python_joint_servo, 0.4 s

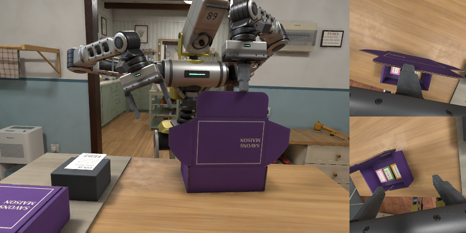R joints 106 64 -92 105 -71 79 -121, 452 -231 230, 17 36 -92, -25 -89 -39, 93. L joints 120 6 -105 62 -70 85 -133, 548 6 308, 26 -3 -96, -11 -99 0, 0. Torso joints 394. Base. Camera 1132 -299 355, -96 19 -21, 19 98 3
right.servo_j([1.847, 1.113, -1.600, 1.838, -1.243, 1.371, -2.118])
right.gripper.move(0.093)
left.servo_j([2.097, 0.100, -1.824, 1.080, -1.217, 1.476, -2.313])
left.gripper.move(0.000)
torso.move(0.394)
base.move(0.000, 0.000, 0.000)

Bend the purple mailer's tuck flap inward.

right.servo_j([1.852, 1.039, -1.611, 1.720, -1.201, 1.370, -2.275])
right.gripper.move(0.098)
left.servo_j([2.118, 0.215, -1.839, 1.396, -1.242, 1.400, -2.130])
left.gripper.move(0.001)
torso.move(0.393)
